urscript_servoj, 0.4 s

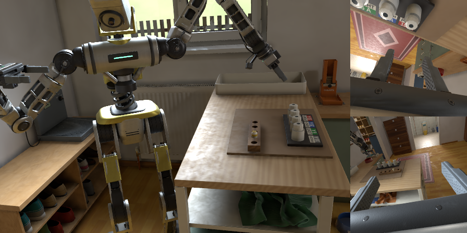R joints 3 45 48 119 -49 88 -33, 314 -299 388, 37 93 -7, 93 -37 -1, 110. L joints 5 146 -66 119 -109 16 -77, 204 648 215, 20 55 -81, -95 31 -2, 50. Torso joints 397. Base. Camera 1417 -118 599, -91 21 -36, 26 96 -9
servoj([0.0497, 0.7839, 0.8293, 2.0834, -0.8526, 1.5299, -0.5741]) # right
rq_move(0) # right
servoj([0.0850, 2.5550, -1.1537, 2.0743, -1.9055, 0.2741, -1.3507]) # left
rq_move(139) # left
set_torso([0.397])
set_base([0.000, 0.000, 0.0000])

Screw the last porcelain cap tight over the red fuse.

servoj([0.0525, 0.7872, 0.8253, 2.0816, -0.8531, 1.5274, -0.5732]) # right
servoj([0.3920, 2.5375, -1.1794, 2.2346, -2.2714, 0.5778, -1.1525]) # left
set_base([0.000, 0.000, 0.0001])
